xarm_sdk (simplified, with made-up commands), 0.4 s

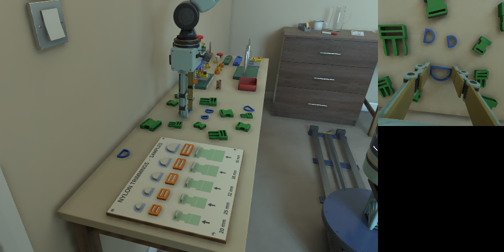R 890 205 25, 0 0 -100, 0 100 0, 58. Camera 605 1148 484, 24 -84 -48, -96 -28 1
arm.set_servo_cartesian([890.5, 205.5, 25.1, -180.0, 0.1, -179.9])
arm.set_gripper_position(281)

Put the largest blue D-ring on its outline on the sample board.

arm.set_servo_cartesian([890.0, 207.9, 50.1, -180.0, 0.2, -180.0])
arm.set_gripper_position(254)
